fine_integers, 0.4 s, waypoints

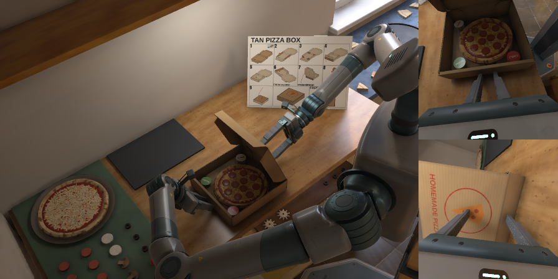R 488 -114 90, 32 89 -33, -11 -31 -94, 109. L 578 138 25, -20 -54 -82, -94 34 0, 30. Base. Camera -31 844 1279, 44 -55 -71, -83 -55 -9
48757,-11438,8997,-18851,3338,-2342,10854,57836,13822,2463,14899,-21292,4702,2979,0,0,0

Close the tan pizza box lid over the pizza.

49339,-9817,8453,-21956,3918,-1873,10849,57819,13729,2466,14890,-21278,4712,2979,0,2,-2
